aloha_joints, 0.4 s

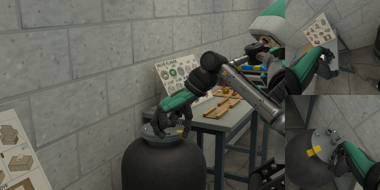R joints 112 70 -121 124 -123 44 -132, 472 -202 34, 0 0 -100, 94 35 0, 5, tips 18 33 106, 18 60 108, 7 45 63, -10 43 56, -22 42 51. L joints 136 114 -96 137 82 -91 31, 339 399 231, 0 -1 -100, -99 -17 1, 44, tips 15 -17 125, 24 -76 125, 6 -77 125, -10 -40 66, -22 -39 60. Torso joints 248. Base. Camera 113 1223 567, 34 -90 -26, -94 -35 -3
[2.378, 1.983, -1.675, 2.389, 1.427, -1.586, 0.549, 0.46, 0.015, -0.017, 0.125, 0.024, -0.076, 0.125, 0.006, -0.077, 0.125, -0.010, -0.040, 0.066, -0.022, -0.039, 0.060, 1.955, 1.221, -2.111, 2.163, -2.148, 0.776, -2.298, 0.05, 0.018, 0.033, 0.106, 0.018, 0.060, 0.108, 0.007, 0.045, 0.063, -0.010, 0.043, 0.056, -0.022, 0.042, 0.051, 0.248, 0.000, 0.000, 0.000]

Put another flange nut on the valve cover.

[2.379, 1.983, -1.673, 2.388, 1.429, -1.588, 0.549, 0.46, 0.015, -0.017, 0.125, 0.024, -0.076, 0.125, 0.006, -0.077, 0.125, -0.010, -0.040, 0.067, -0.021, -0.040, 0.059, 1.825, 1.089, -1.971, 2.215, -2.358, 1.233, -1.591, 0.00, 0.018, 0.038, 0.103, 0.019, 0.053, 0.105, 0.007, 0.045, 0.063, -0.011, 0.042, 0.056, -0.022, 0.042, 0.051, 0.247, 0.000, 0.000, 0.000]
